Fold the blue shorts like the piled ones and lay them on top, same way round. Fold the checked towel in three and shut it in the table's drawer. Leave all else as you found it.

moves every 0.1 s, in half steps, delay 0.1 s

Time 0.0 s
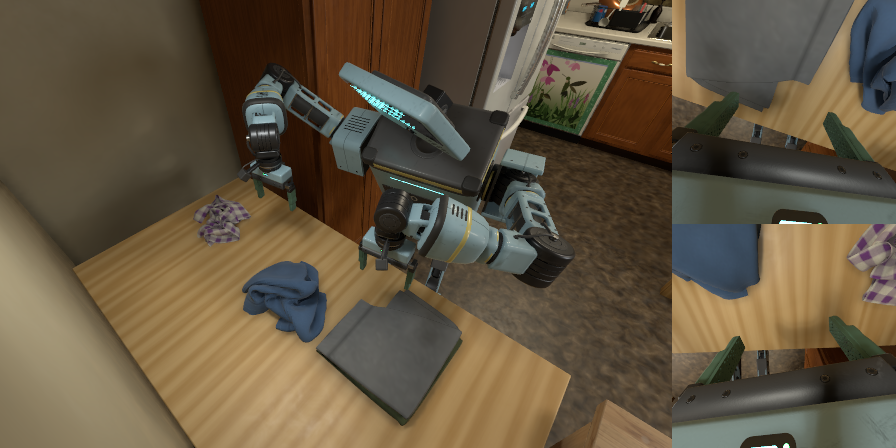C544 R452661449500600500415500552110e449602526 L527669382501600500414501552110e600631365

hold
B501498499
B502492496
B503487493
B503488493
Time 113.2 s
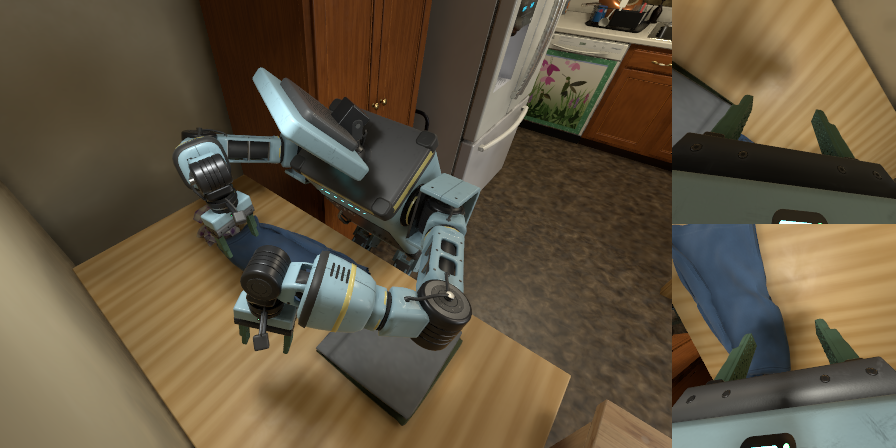C544 R436656402509600498439504421077e399624469 L460666337486598490402488518077e541634335

R497500496503502508500
R499500497501502507500
R499500497502502505500e506488497
R498500499e504488500
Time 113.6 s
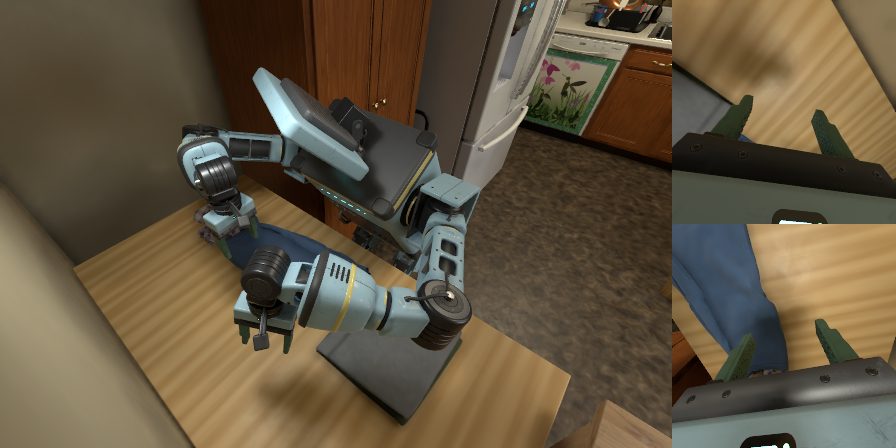C544 R436656401502600500437501422077e401621467 L460666337486598490402488518077e541633335

R500500500499500502500
hold
hold
hold
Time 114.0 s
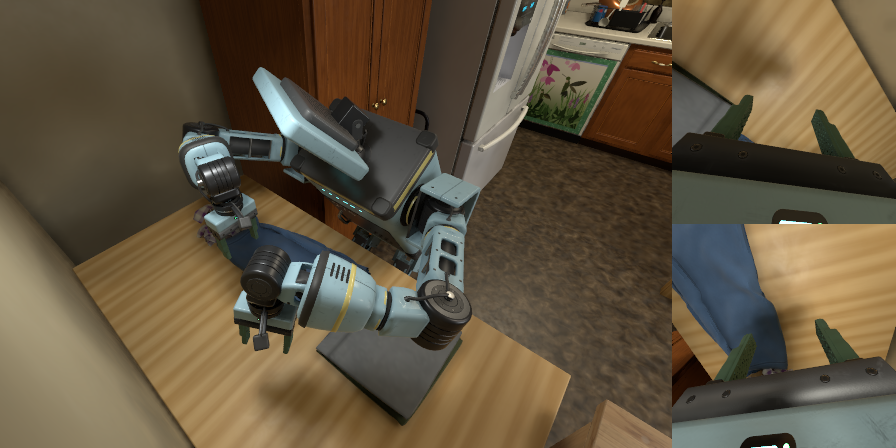C544 R436656400500600500437500423077e401619467 L460666337486598490402488518077e541633335

B497501498
B487507492
R502498501 B473514485
B462521478
B456524475
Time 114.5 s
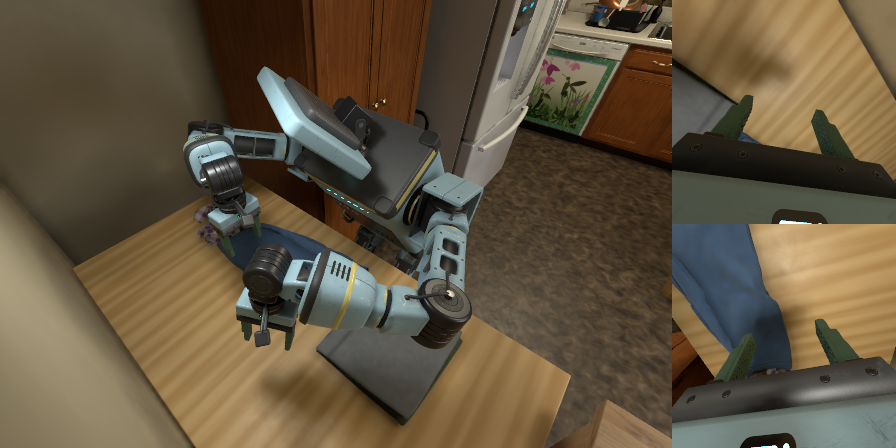C544 R439657404501600500435500424077e407619472 L462667340486599491403488520077e544633337

B456524475
B463520479
B474514485
B489506493
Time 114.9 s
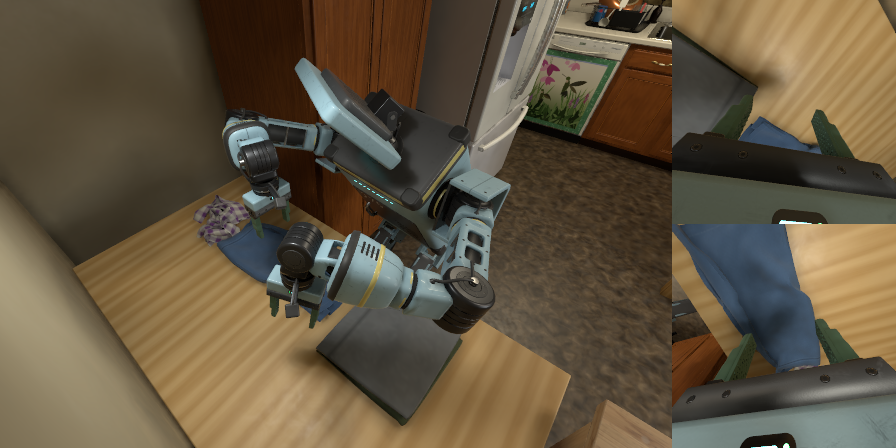C544 R456656418500600499430500429077e428619488 L474666353485598491405487527077e554633343

hold
hold
hold
hold
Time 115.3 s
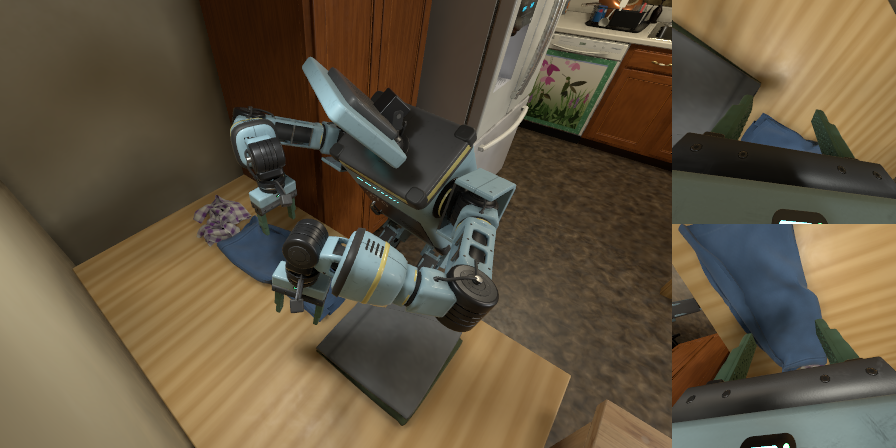C544 R458657420500600500429500430077e431619490 L475667354485598492405488528077e556633344

hold
hold
hold
R505512507505500496503
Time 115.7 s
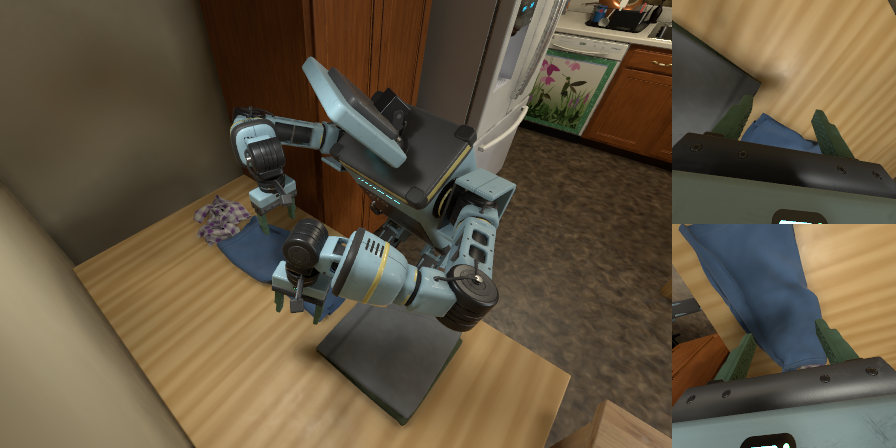C544 R458656420500600500429500430077e431619490 L475666354485598492405488528077e556633344

R509524516510498489500
R512538524515498485500
R514546530518498483500
R516550533522496480500
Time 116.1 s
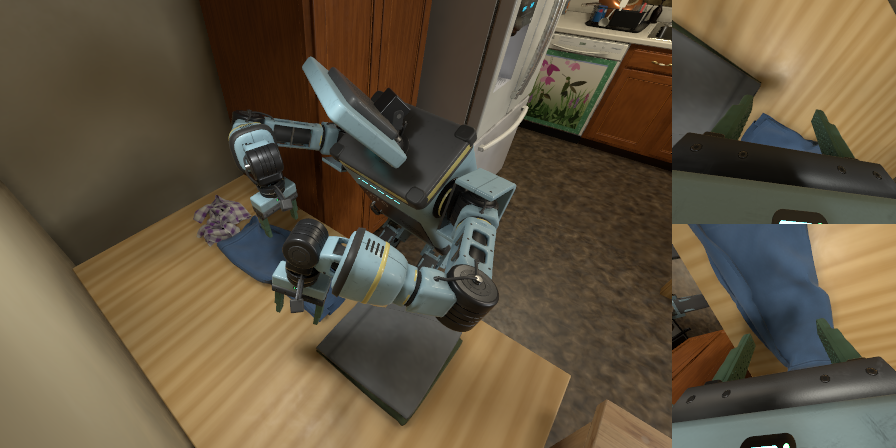C544 R460661423507600506430509430080e429623490 L475666354485598492405488528077e556633344

R516550533522496480500
R517550532522498480500e492530503
R517548532520498479500e493532501
R515546531519496481500e492536503
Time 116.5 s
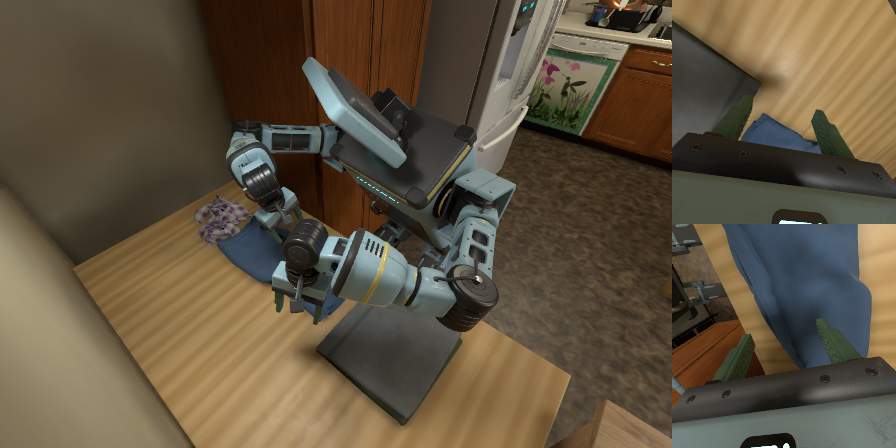C544 R463672430521595523434531431080e427630490 L475666354485598492405488528077e556634344

R514548533521496482500
R516548533522498480500
R515546531519498481500
R512536524516498483500
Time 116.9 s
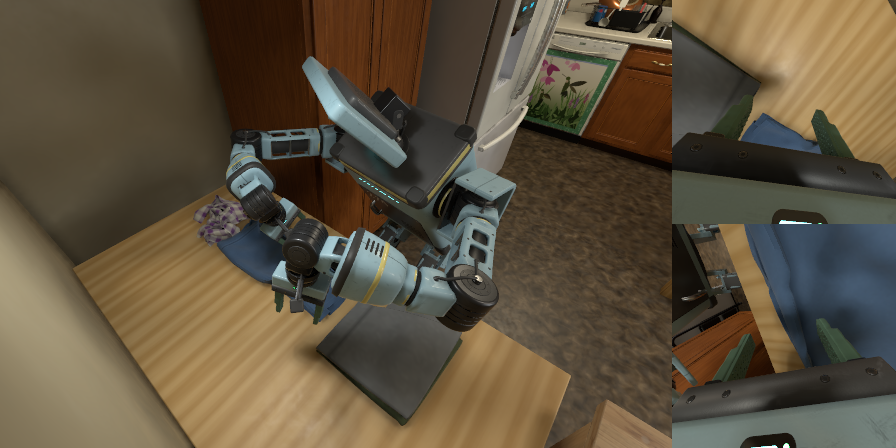C544 R467683437534586538442551436080e426639490 L475666354485598492405488528077e556633344

R509526518513498489500
R504514509
hold
hold
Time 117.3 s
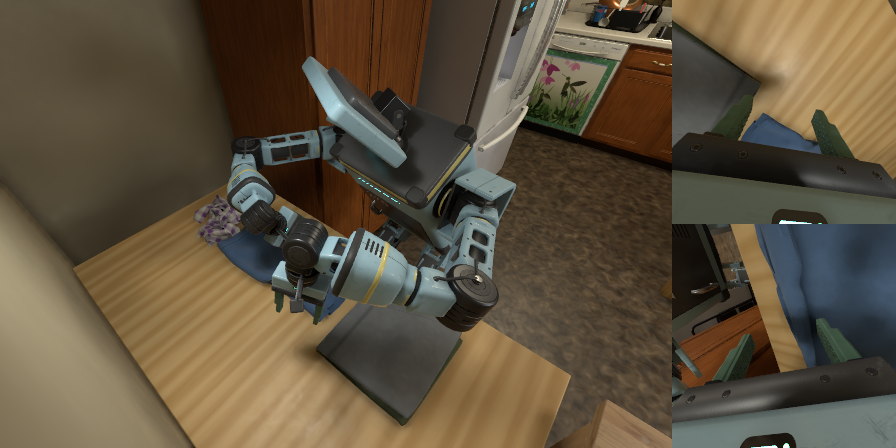C544 R469689441541579546448562441080e425645490 L475666354485598492405488528077e556633344

R504506502501500498500
R507514504504500497500
R511520506504500497500
R514524507505500496500
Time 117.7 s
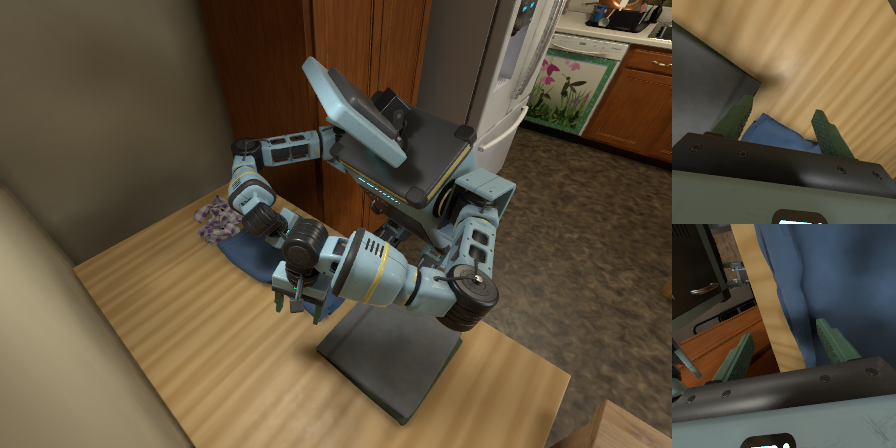C544 R470691442542578547449563442080e425646490 L475666354485598492405488528077e556633344

R515526510505500496500
R515524510505500496500e500512500
R514526512e500510500
R513526514501500498500
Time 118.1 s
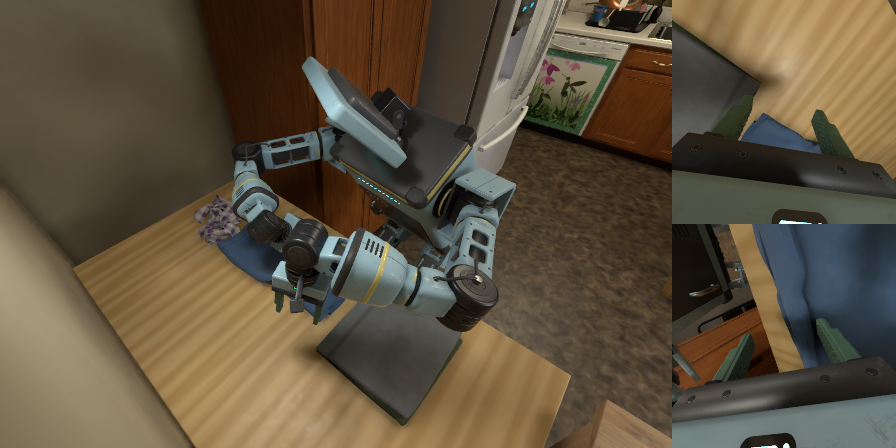C544 R473696444544575550451567444080e425650490 L475666354485598492405488528077e556633344

R514522516
R515514519
R517508520
R518502521
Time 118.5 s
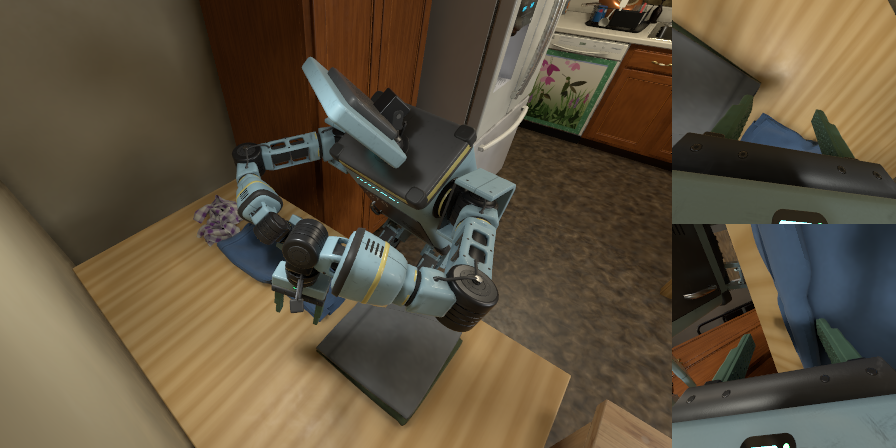C544 R476700448544574550451567444080e425652492 L475666354485598492405488528077e556633344

R517500518
R513500514
R507500508
hold
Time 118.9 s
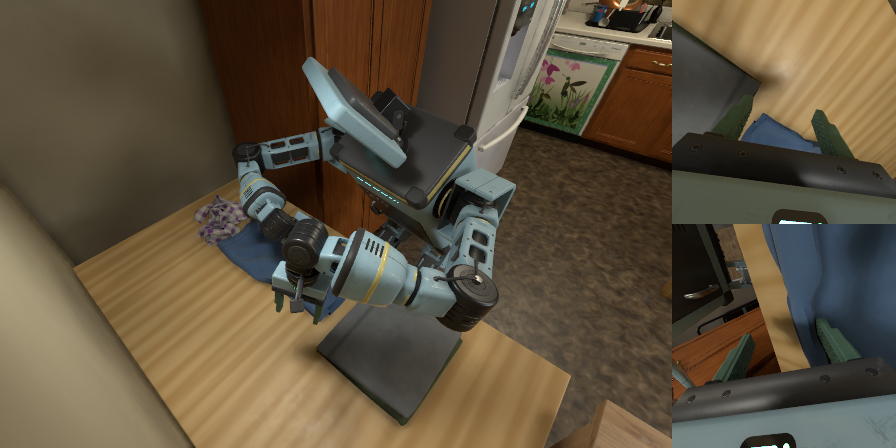C544 R479701451544575550451567444080e424653494 L475666354485598492405488528077e556633344

hold
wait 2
R502494501
R504486505
R509482509502498501500
